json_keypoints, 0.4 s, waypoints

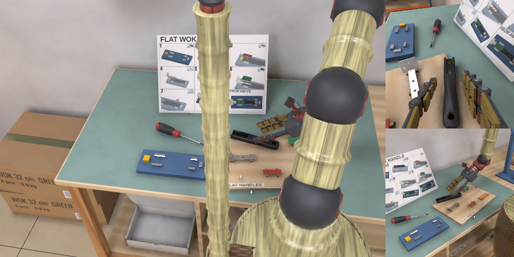R 513 101 67, 21 76 -62, 96 -26 0, 54. Camera -504 127 1080, 70 15 -70, 15 -99 -6
{"arm": {"points": [487.8, 10.5, 141.1, 477.0, 111.0, 66.6, 548.5, 91.4, 66.8]}}

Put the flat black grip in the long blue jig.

{"arm": {"points": [488.0, 9.8, 120.1, 477.5, 110.4, 45.6, 549.0, 90.7, 45.8]}}
